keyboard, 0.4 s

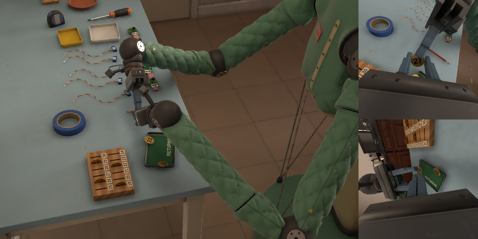R -120 1125 1324, 14 55 -83, -27 82 50, 1. L -112 1126 1305, -43 56 71, 86 0 51, 33. Camera 1247, 1 66 75, 100 -1 0

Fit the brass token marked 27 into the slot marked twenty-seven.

R> x1 L> d1 z18
